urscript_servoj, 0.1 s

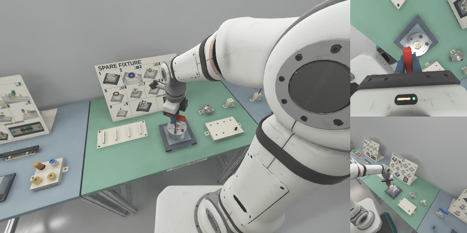R joints -24 0 126 0 54 -43, 386 149 1023, -1 0 -100, 92 -38 -1, 17. Torso joints 462. Camera 1 150 1489, 65 0 -76, 0 -100 0
servoj([-0.4260, -0.0019, 2.1967, 0.0074, 0.9504, -0.7546])
rq_move(215)
set_torso([0.462])

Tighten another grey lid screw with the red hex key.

servoj([-0.4286, -0.0030, 2.1957, 0.0040, 0.9553, -1.2821])
rq_move(254)
